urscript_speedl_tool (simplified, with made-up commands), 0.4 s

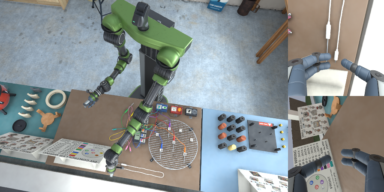R -481 1412 534, -62 57 -54, 30 81 51, 22, tips 0 -20 129, 12 20 131, -12 19 131. L -231 1494 80, 1 100 7, -18 7 -98, 22, tips 0 20 130, 12 -19 131, -12 -19 130. Base. Camera 2389, 0 91 41, 100 0 0

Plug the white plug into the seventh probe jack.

right: speedl(in_tool([0.000, 0.000, 0.000, 0.00, 0.00, 0.00]), a=5)
right: rq_move(210)
right: set_thumb([0.000, 0.000, 0.000])
right: set_index([0.000, 0.000, 0.000])
right: set_middle([0.000, 0.000, 0.000])
left: speedl(in_tool([-0.001, 0.002, 0.034, 0.00, 0.00, 0.02]), a=5)
left: rq_move(209)
left: set_thumb([0.000, 0.000, 0.000])
left: set_index([0.000, 0.000, 0.000])
left: set_middle([0.000, 0.000, 0.000])
set_base([0.000, 0.000, 0.000])
